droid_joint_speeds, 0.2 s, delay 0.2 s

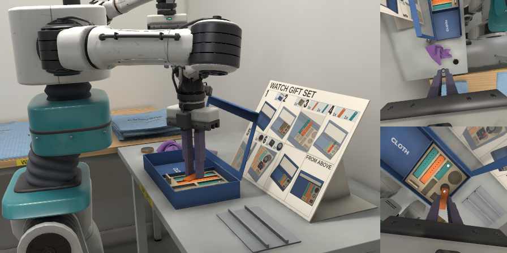R joints 90 40 -105 127 -99 79 50, 328 -133 83, 0 -1 -100, 63 -78 0, 21. L joints 131 68 -107 113 112 -104 -40, 370 329 313, 0 0 -100, -100 -8 0, 12. Torso joints 386. Base. Camera 84 -1127 447, 23 95 -23, 97 -24 -4

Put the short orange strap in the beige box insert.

[-0.22, -0.39, 0.02, -0.15, -0.15, 0.06, 1.22, 0.92, 0.00, 0.00, 0.00, 0.00, 0.00, 0.00, 0.00, 0.91, 0.000, 0.000, 0.000, 0.00]
